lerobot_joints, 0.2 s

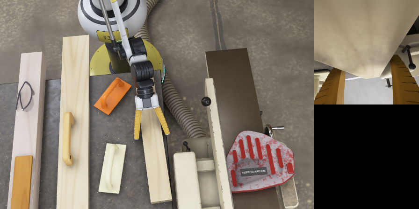R joints -16 43 154 -15 39 19, 720 153 880, 79 5 -61, -7 100 0, 97. Torso joints 79. Camera 1313 209 2349, -44 -2 -90, 7 100 -5
{"j1.pos": -16.0, "j2.pos": 42.9, "j3.pos": 154.2, "j4.pos": -15.2, "j5.pos": 39.5, "j6.pos": 19.3, "grip.pos": 87, "t1.pos": 78.6}

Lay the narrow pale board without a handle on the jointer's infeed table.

{"j1.pos": -16.0, "j2.pos": 42.8, "j3.pos": 154.2, "j4.pos": -15.2, "j5.pos": 39.5, "j6.pos": 19.3, "grip.pos": 51, "t1.pos": 78.6}
